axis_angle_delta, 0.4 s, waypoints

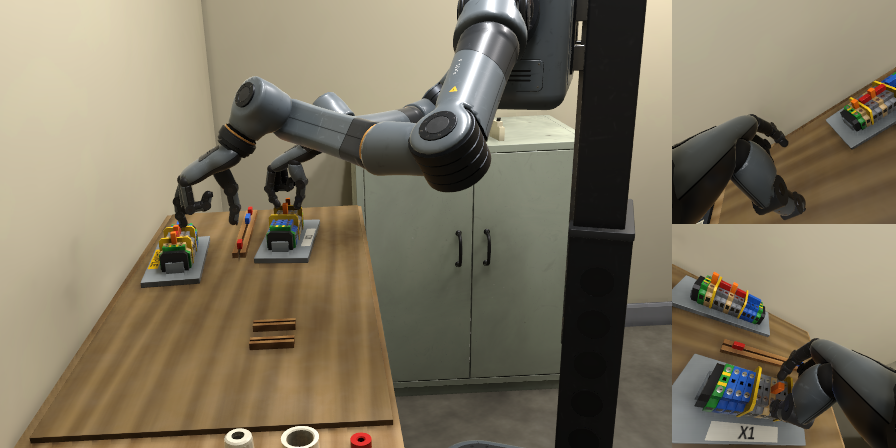R 525 59 100, 1 -2 -100, 100 -8 1, 15, tips 17 26 123, 26 70 124, 6 44 73, -13 40 66. L 517 398 173, 1 0 -100, -87 -49 -1, 46, tips 16 -3 123, 27 -89 125, 6 -44 74, -13 -40 66. Base. Camera -106 1371 546, 35 -88 -33, -93 -35 -5

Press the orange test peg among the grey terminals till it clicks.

right position: -0.4 -0.2 1.7; gripper: 1.4; thumb: 0.0 0.0 0.0; index: 0.0 -0.2 0.1; middle: 0.0 -0.1 0.1; ring: 0.0 0.0 0.0
left position: 0.0 0.0 0.0; gripper: 4.7; thumb: 0.0 0.0 0.0; index: 0.0 0.0 0.0; middle: 0.0 0.0 0.0; ring: 0.0 0.0 0.0
